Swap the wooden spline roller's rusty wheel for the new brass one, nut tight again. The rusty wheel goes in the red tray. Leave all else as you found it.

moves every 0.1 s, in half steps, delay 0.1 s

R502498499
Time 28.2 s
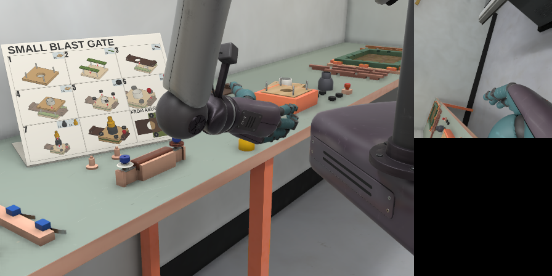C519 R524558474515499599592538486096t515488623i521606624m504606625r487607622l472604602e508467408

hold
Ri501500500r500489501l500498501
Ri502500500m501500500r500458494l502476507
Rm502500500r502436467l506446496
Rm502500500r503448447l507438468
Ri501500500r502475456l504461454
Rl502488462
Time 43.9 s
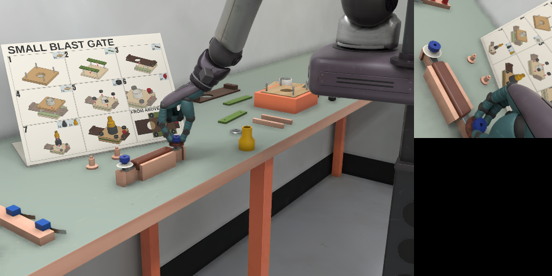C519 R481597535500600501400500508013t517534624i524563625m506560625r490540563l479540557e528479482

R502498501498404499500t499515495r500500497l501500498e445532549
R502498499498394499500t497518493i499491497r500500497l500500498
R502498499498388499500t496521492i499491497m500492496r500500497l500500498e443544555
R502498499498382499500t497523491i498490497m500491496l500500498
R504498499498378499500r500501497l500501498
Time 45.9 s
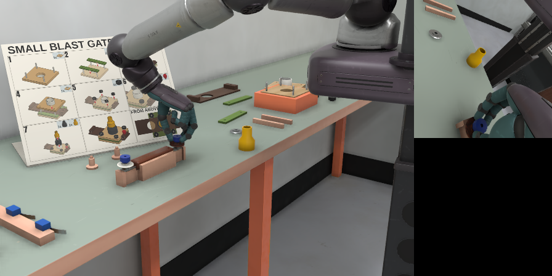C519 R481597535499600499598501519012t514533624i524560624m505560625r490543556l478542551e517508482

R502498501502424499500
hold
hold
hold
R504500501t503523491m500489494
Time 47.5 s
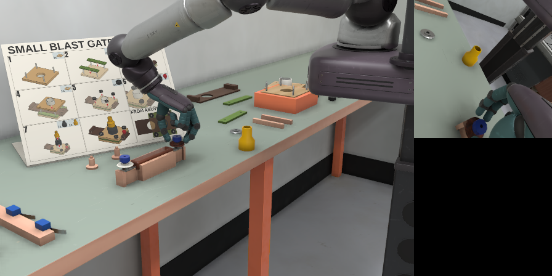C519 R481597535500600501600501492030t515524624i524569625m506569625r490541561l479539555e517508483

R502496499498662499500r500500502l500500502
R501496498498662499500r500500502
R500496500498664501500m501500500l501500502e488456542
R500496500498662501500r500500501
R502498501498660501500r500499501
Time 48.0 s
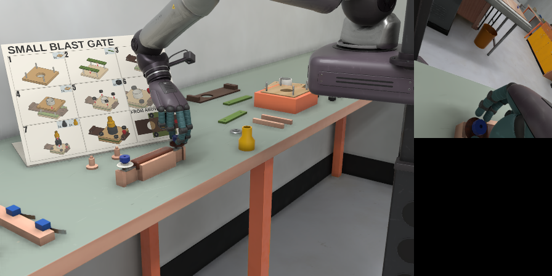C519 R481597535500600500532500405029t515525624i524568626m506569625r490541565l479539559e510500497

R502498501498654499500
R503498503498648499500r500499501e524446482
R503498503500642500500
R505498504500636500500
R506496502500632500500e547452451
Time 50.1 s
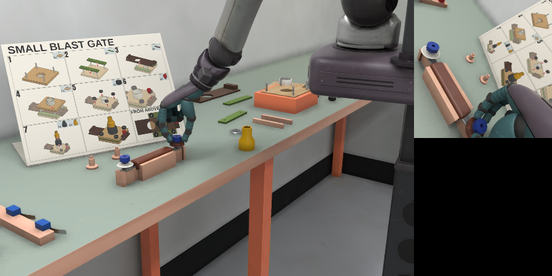C519 R481597535500600500402500518019t515529624i524562626m507564625r490540566l479539559e530479480

R504498501499444502500i500494500m499500500
R504500501500418500500i499497499m499498499e453532535
R504500501500400500500t501509497i498496498m500496498r500501498l500500498
R504500501500390500500t501514495i498493497m500492497r500500497e441540554
R504498501498384499500t501516495l501500497
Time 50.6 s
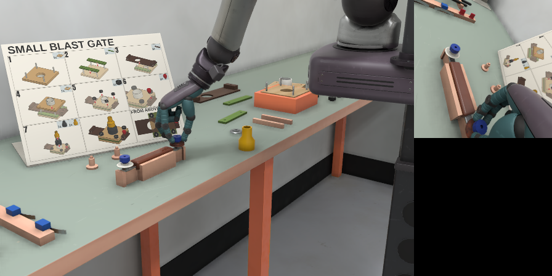C519 R481597535500600501403500476014t515531624i524559626m506561625r490540565l479539559e521484487

R504498501498380499500i499491497m500492497r500500497e447546556
R504498501498376499500r500500497l501501497
R506498502498370499500e457554542
R506498502498366499500t501516495i498493497r500500497l500500498
R506498502498360499500l500500498
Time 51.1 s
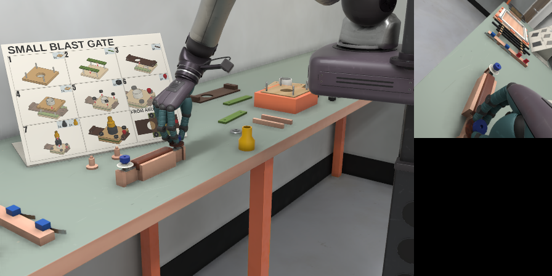C519 R481597535500600501450500413013t515531624i524558625m507561625r490540561l479540555e513493496

R503498503500354500500e477558514
R503498503500350500500r500501497l500501498
R504498501500348500500
R504498501501346498500
R502498501501346498500e512550458
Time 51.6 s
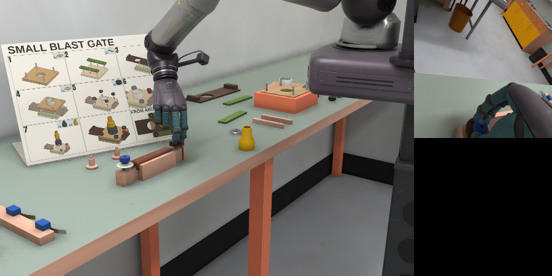C519 R481597535499600500534501406013t515531624i524558625m507561625r490541557l479540552e510501497

R502498501501344498500r500501499l500501499
R502498501501344498500
R502498501500344500500
R502498499500348500500i499493498m499494498r499502499
R502498499501366498500e565518410
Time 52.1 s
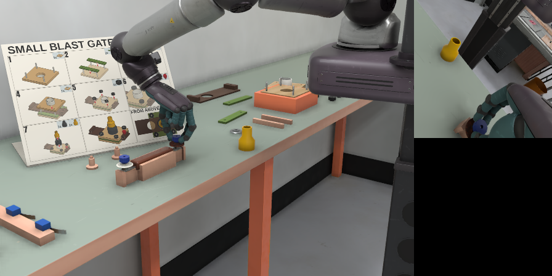C519 R481597535499600500599501490013t515531624i524558625m507561625r490542556l478542551e516508483

R502498499501388498500
R504498499501426498500
R504498499500458500500
hold
R504500501
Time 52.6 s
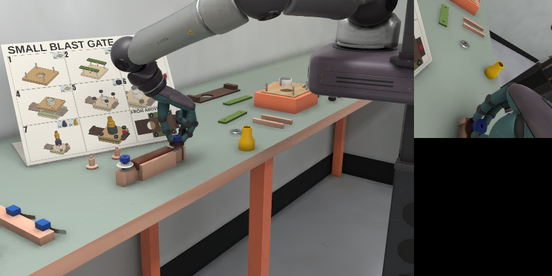C519 R481597535501600500588500548013t516532624i525558626m506561625r490543556l478542551e524510473

hold
hold
R504500501500504500500t499512497i498494498m500495498
R504500501500508500500t500504499i499498499m500498499
R504500501500530500500t500499500i500501500m500501500
R502500501499556502500t500497500i500503500m500503500
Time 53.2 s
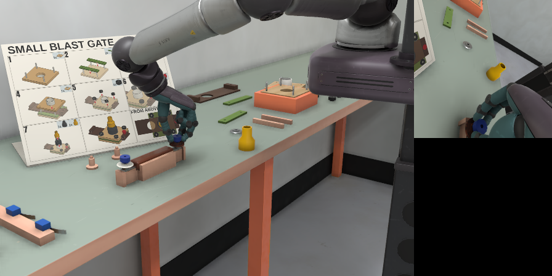C519 R481597535500600500588500548014t515531624i524558626m506561625r490543556l478542551e524510473

R502500501499592502500t500496500i500505500m500505500
R502500501500622500500t500493500i500511500m500507500r500498504l500499504
R502498501500642500500i500511500r500499503l500499503
R504496501498652499500t500498500i499505500m500503500r500498507l501498506
R502496501498654499500t500501500r500500504l501499503e457476579
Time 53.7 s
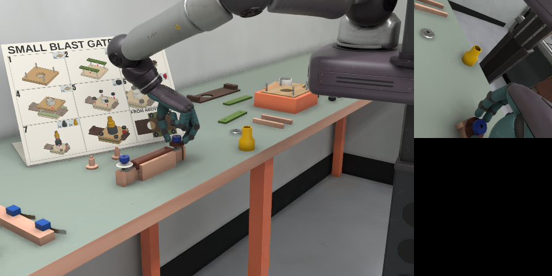C519 R481597535500600500600500493030t515524624i525569626m506568625r490542559l478541554e516509484

R502496501498656499500r500500504l500500503
R502496501498658499500i500499500r500500502l500500502
R501496502498658501500i500499500r500500502
R501498502498656501500r500500502e500450521
R501498502498652499500l501500501
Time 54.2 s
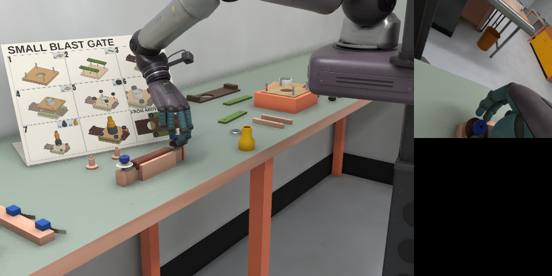C519 R481597535500600500536501407029t515525624i524569625m506569625r490541564l478539558e510500497

R502498501498648499500r500499501
R504496501498644499500e524450480
R506496502500638500500r500499501
R506496502500632500500
R503498503500626500500e545454452
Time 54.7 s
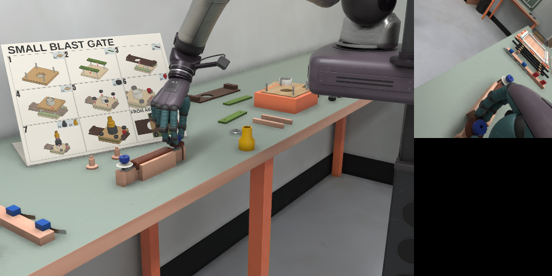C519 R481597535500600500445500417029t515525624i524568625m506569625r490540566l479539559e514490494

R503498503500622500500
R503498503500620500500
R506498502502616501500e565460437
R506498502502608501500
R506498500502594501500
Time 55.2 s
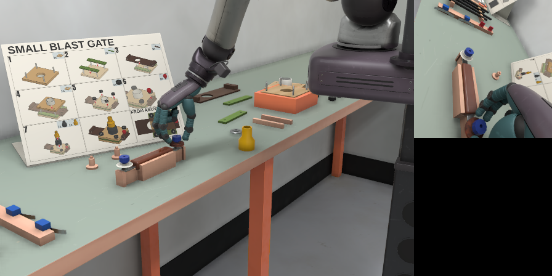C519 R481597535500600499403500474029t515525624i524568625m506569625r490540566l479539559e522483486

R504498499499566502500
hold
R502500501500516500500
hold
R502498501
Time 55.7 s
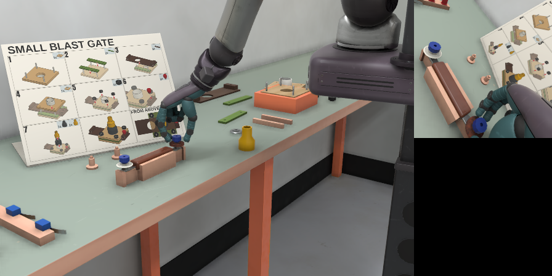C519 R481597535500600499402500518029t515525624i524568625m506569625r490540566l479539559e529479480

hold
hold
R502498501t500505500i500495500m500495500
R500500500
R500500500500496500500t500505500i500495500m500495500
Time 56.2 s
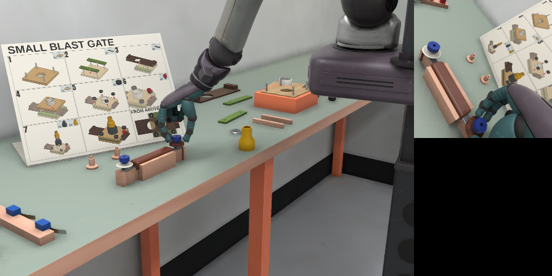C519 R481597535500600500402500518022t515528624i524565626m506565626r490540566l479539559e530479480

R500500500500490500500t500504500i500494500m500495500e497510495
R502498501500468500500t500504500i500495500m500495500
R502498501500444500500t500502500i500494500m500497500
R502498501499420502500t500503499i500498499m500498499e453530535
R502500501499402502500t500509497i499496498m500496497r500500498l500500499
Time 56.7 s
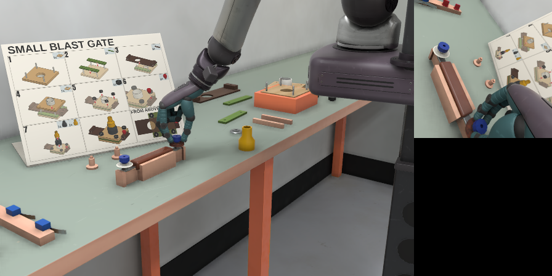C519 R481597535500600500400500495016t515530625i524560626m506562626r490540566l479539559e526481482

R504500501499390502500t501516495i499494497m500493497r500500497l500500497
R504498499500384500500t501517495i499493498m500493497e443544557
R504498499498380499500r500500497
R504498499498376499500r500500497l501501498e454550547
R504498501498372499500l501501498
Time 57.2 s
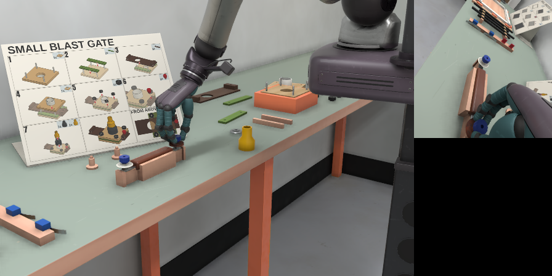C519 R481597535500600501431500428014t516531624i524558625m506560625r490540562l478540556e515489492

R504498501498366499500r500500497l501501498
R502498501498360499500e470558527
R502498501498356499500r500501497l500500498
R502498501500350500500
R502498499500348500500
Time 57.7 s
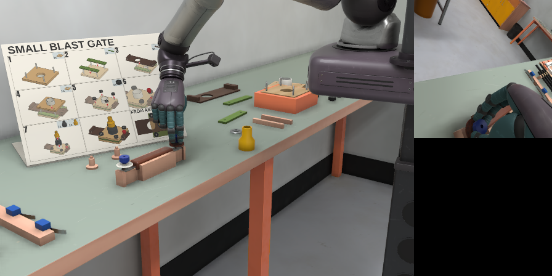C519 R481597535500600500514500401013t516531624i524559625m506561625r490541558l479541553e510499497

R502498499500346500500r500501498l500501498e504554470
R501498498500346500500
R501498498500344500500
R501498498501344498500r500502499
R501498498501344498500
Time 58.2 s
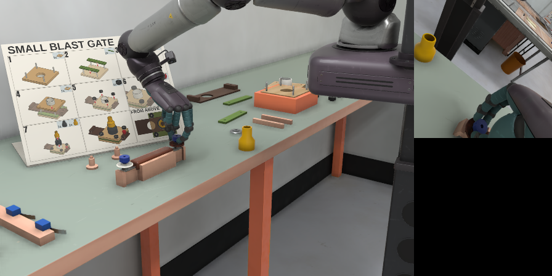C519 R481597535499600500587501450013t516531624i524559625m506561625r490542556l478542551e511507492

R501498498501348498500
R501498498500364500500e565516410
R501498496500388500500
R503498497502424501500
hold
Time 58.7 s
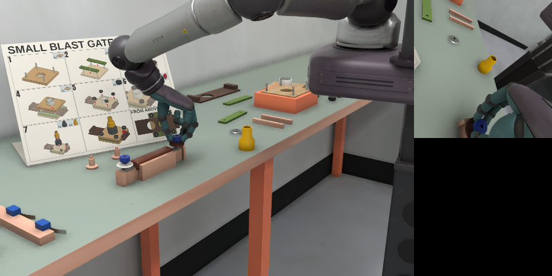C519 R481597535500600499591500541013t516532624i524559625m507561625r490543556l478542551e523510475

R502500499
hold
hold
hold
Rt500512496i499495498m500495498
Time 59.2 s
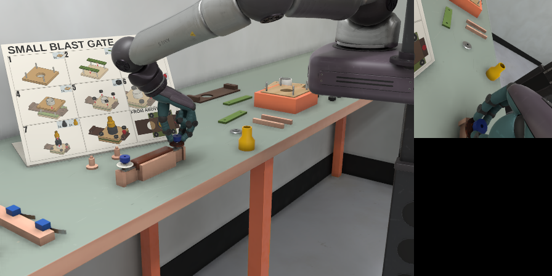C519 R481597535500600500588500548013t516532624i524559625m507561625r490543556l478542551e525511473

R502500499500508500500t500504499i500498499m500498499
R502500499500528500500t500499500i500501500m500501500
R502500499498556499500t500497500i500503500m500503500
R502500501498592501500t500495500i500505500m500505500
R502498501499622502500t499493500i500509500m500507500r500498504l500499504
R501498502500642500500t499495500i499509500m500505500l500499503
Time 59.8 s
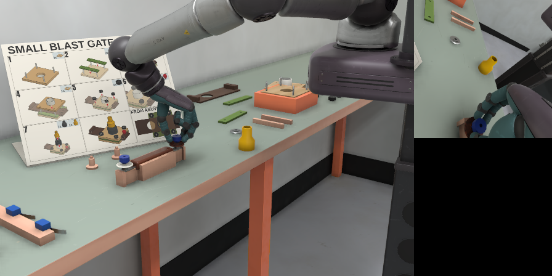C519 R481597535500600500598500519022t516528624i525564625m507565625r490543556l478542551e518510480

R503496503498650499500t499498500i499504500r500498507l501498506e447484587
R504496501498654499500r500500504l500499503
R502496501498656499500r500500504l500500503
R502496501498656499500t500501500i500499500l500500502
R502498501498656499500r500500502
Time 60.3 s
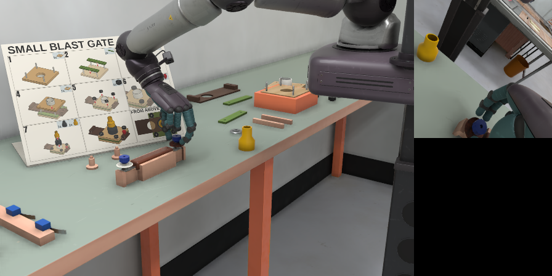C519 R481597535500600501571501429030t515524624i524569625m507569625r490541563l478540557e510505494

R501496502498654501500r500500502e500448521
R502496501498652501500l501500501
R502496501500648500500r500499501
R504498501500642500500e525450478
R503498503500636500500
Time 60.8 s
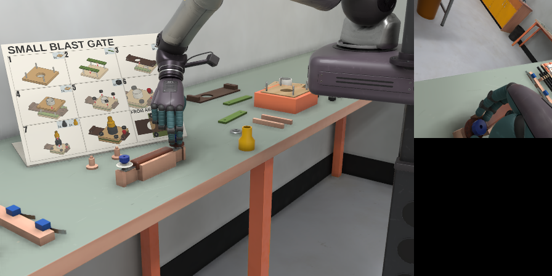C519 R481597535500600500488500401029t515525624i524569625m507569625r490541566l479540559e511497497

R505498504500632500500
R505498504499626502500e545454452
R506498502499622502500
R506498502500618500500e558460440
R504498501500616500500l500499501
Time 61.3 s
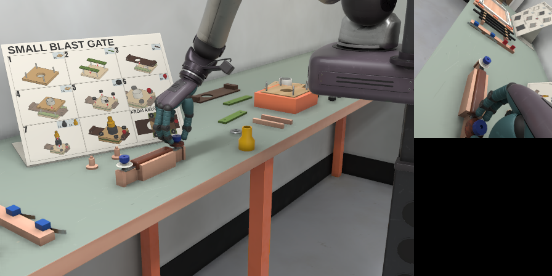C519 R481597535500600500412500452029t515525624i524569625m507569625r490540566l479540559e520486487

R504498501500608500500
R504498501500594500500e558470448
R504498499500566500500
R504498499502538501500
hold
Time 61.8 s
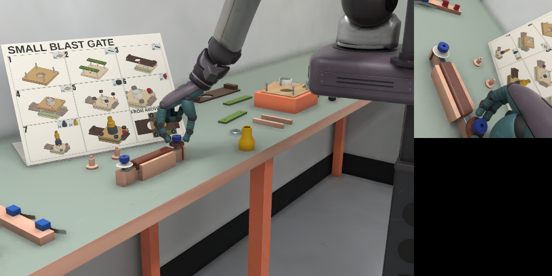C519 R481597535500600499400501510029t515525624i524569625m507569625r490540566l479539560e528481480

hold
hold
hold
Rt500505500i500495500m500495500
R501498502500498500500
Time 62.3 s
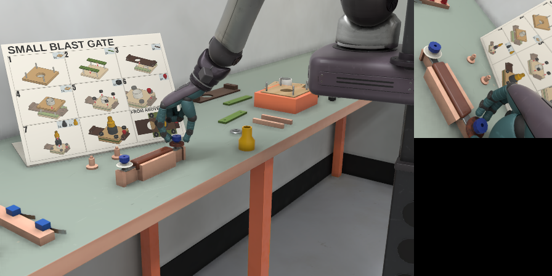C519 R481597535500600500401500517027t515526624i524568625m507568625r490540566l479539560e530480478

R501500502500496500500t500505500i500495500m500495500
R501498502500490500500t500504500i500495500m500494500
R502500501500468500500t499504500i500495500m500495500
R502498501500444500500t499500500i500494500m500497500
R502500501500420500500t500504499i500498499m499498499e451528540
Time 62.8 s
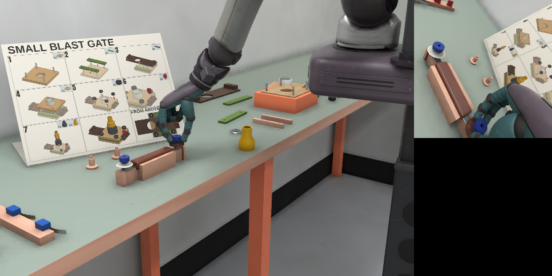C519 R481597535500600500400500509017t515530625i524561626m507562626r490540566l479539560e529481479

R502500501500402500500t501511496i499496498m499495497r500500498l500501498
R504500501498392499500t502518494i499495497m499493496r500500497l501500497e439542554
R504498501498386501500i499494498l501500497
R504498501498380499500i499494498r500500497l501500497e445550555
R504498501498376499500m500494498r500500497
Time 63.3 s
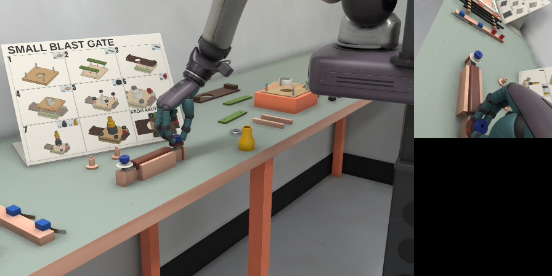C519 R481597535500600501420501440014t516531624i524560625m506560625r491540563l479539557e517488490

R502498499498372499500l500500498
R502498499498366499500r500500497l500500498e465554536
R502498499498360499500
R502498501498356499500t500516495i499493498r499500497l500501498
R502498501498352499500e484560504
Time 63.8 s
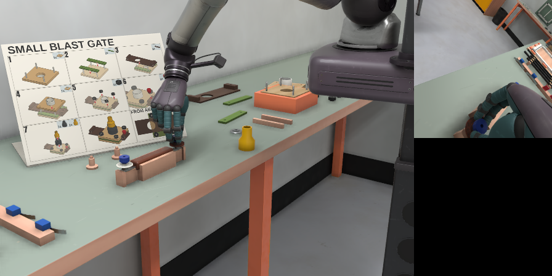C519 R481597535500600501495501400014t517531624i524560625m506559625r491540559l479539553e511498496

R502498501498348499500
R502498499500346500500t499516495r500501499l500501499e500534484
R502498499500346500500
R502498499500346500500
R502498499500346500500t499516495r500501499l500501499
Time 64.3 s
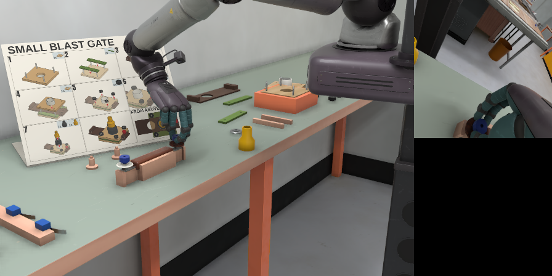C519 R481597535499600500575500434014t516531624i524560625m506560625r490541557l478541552e510504494

R502498499500346500500
R502498499502348499500
R501498498502364499500t499516495r500502499e563522408
R502498499502388499500
R502498499500426500500
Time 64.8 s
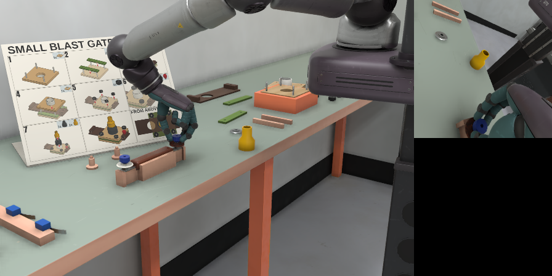C519 R481597535500600500595500531014t516532624i524560625m506560625r490543556l478542551e521508477

R502498499500458500500
hold
hold
hold
hold
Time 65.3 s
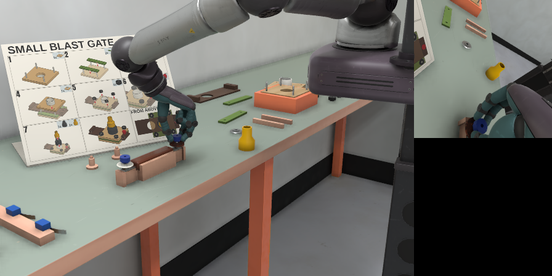C519 R481597535501600500588500548013t516532624i524560625m506560625r490543556l478542551e524509474

R502500501499502502500t499512496i498495498m500496498
R502500501499508502500t499504499i499498499m500499499
R502498501500530500500t500499500i500501500m500501500
R502498501500556500500t500497500i501503500m500503500
R502500501500592500500t500495500i500504500m500505500
R504500501500622500500t499493500i500507500m500507500r500498504l501498502
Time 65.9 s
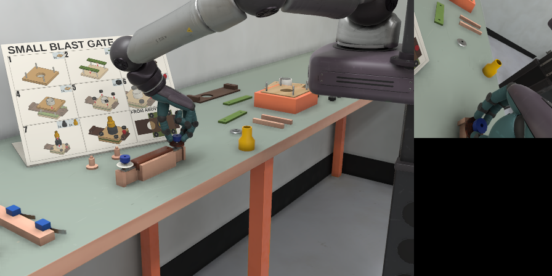C519 R481597535500600500593500537018t516530624i524563625m506562625r490543556l478542551e522509476

R504498501500642500500t499495500i499505500r500499504l501497503e443492586
R503496503498650499500t499498500m500503500r500498507l500499504
R502496501498654499500l500499503
R502496501498656499500t500501500r500500504
R502498501498658499500r500500502l500500502
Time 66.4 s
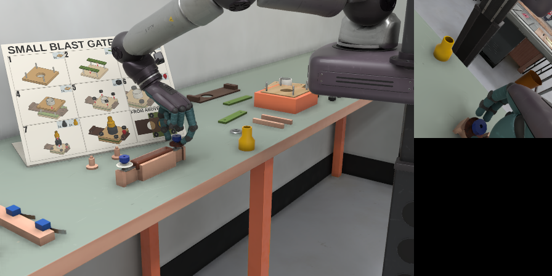C519 R481597535500600501583500445030t515524624i523569625m506569625r490540563l478539555e511505493

R502498501498656501500r500500502l500500502e492454535
R501498502498654501500
R501496502500652500500r500500502l501500502
R501496502500648500500e519448491
R503496503500642500500l500500502
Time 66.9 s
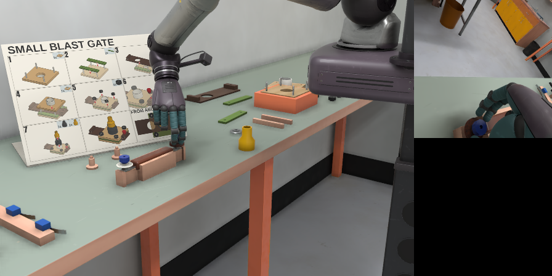C519 R481597535500600500507500400029t515525624i523569625m506569625r490541565l478539558e510498498

R504498501498636501500l500500501
R506498502499632502500e539452459
R506498502500626500500
R506498502500622500500e552458442
R504498501500618500500
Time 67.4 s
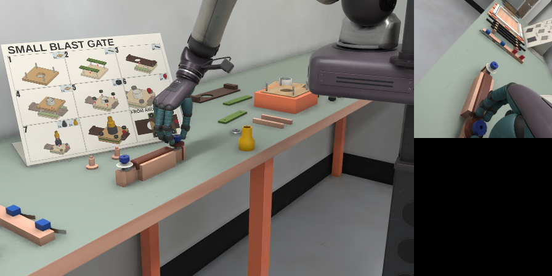C519 R480597535500600500426500433029t515525624i523569625m506569625r490541566l479539559e516488492

R503498503500616500500e563464437
R504498501500608500500
R506498502500594500500
R504498499502566501500
R504498499502538501500
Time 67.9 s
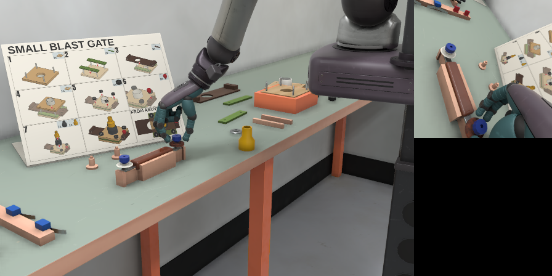C519 R481597535500600499400500501029t515525624i523569625m506569625r490541566l479539559e527480482

hold
hold
hold
hold
Rt500504500i500496500m500495500
R499498502500498500500
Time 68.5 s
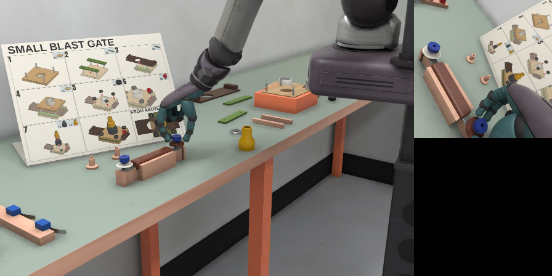C519 R481597535500600500402500518029t515525624i523569625m506569625r490541566l479539559e530479480

R499498502500496500500t500504500i500496500m500495500
R501498502500490500500t500504500i500495500m500495500
R502498501499470502500t500504500m500495500e483514510
R502500501499444502500i500495500m500495500
R502500501500418500500t500499500i500495500m500500499e453532535
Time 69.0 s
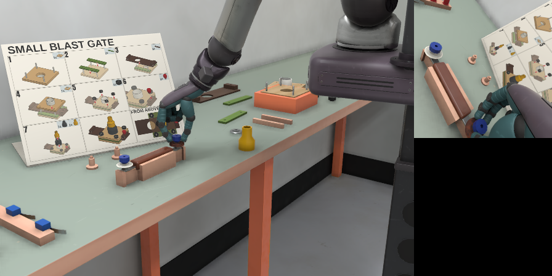C519 R481596535500600500401500510017t516530624i524562625m506561626r490541566l479539559e528480481

R502500501500400500500i500495500
R504500501500390500500t500502499i500500499m500498499e441540554
R506500502498386499500t500510498i500499499m500495499r500500499l500500499
R506498502498380499500t500516496i499496498m500492498r500500497l500500497e445548555
R506498502498376499500t500518495i499493498m500492497l501500497
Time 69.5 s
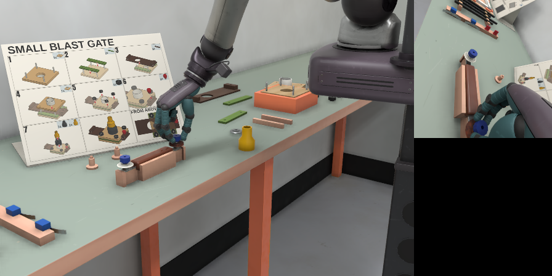C519 R480597535500600501411500454015t516530624i524559625m506560625r490541566l479539559e519485489

R504498501498370499500t500516495r500500497
R504498501498366499500r500500497l501501498e463556535
R502498501498360499500i499495498l500501498
R502498501500354500500r499500497l500500498
R502498501500350500500r499500497l500500498
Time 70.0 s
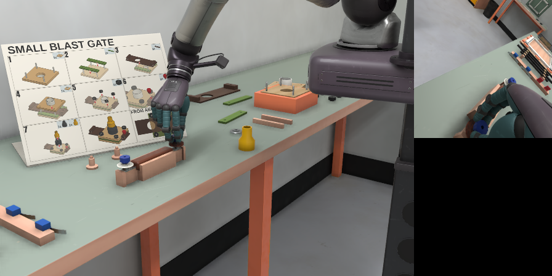C519 R481597535500600500476500403013t517531624i524558625m506560625r491541562l479540555e511495496

R502498501500346500500e493556490
R500498500498344499500t499516495r500501497l500501498
R501498498499344498500
R501498498500344500500
R499498498500344500500t498515495r500501498l500501499e535536429
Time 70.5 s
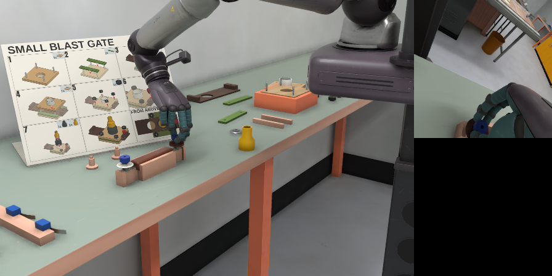C519 R481597535500600500568500427013t517531624i524558625m506560625r490541558l478541552e510504494

R499498498500344500500
R499498496500346500500
R499498496500362500500
R501498496501386498500
R501498496502424499500e547510443
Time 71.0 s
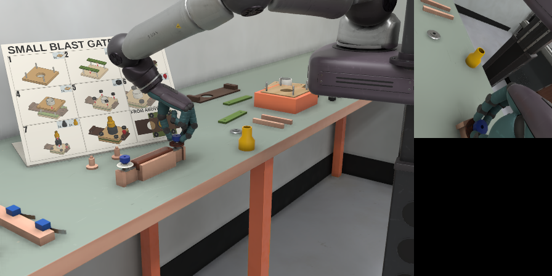C519 R481596535500600499597501525013t517532624i524558625m506560625r490542556l478542551e521509477

hold
hold
R501500498499492502500t497515495m500491496r500501500
hold
hold
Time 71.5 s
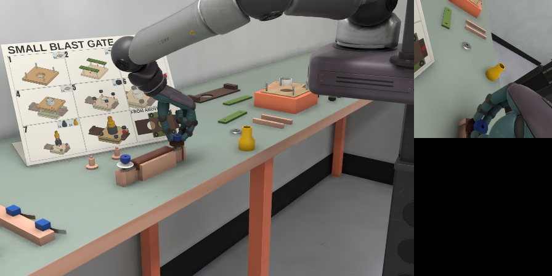C519 R481596535500600500588500548013t516532624i524558625m507561626r490542556l478542551e524510473

hold
R503500497500502500500t499511497i499496499m499492497
R503500497500508500500t500504499i500499500m500497499
R503500497500530500500t500499500i500501500m500501500
R502500499499556502500t500497500i500503500m500503500
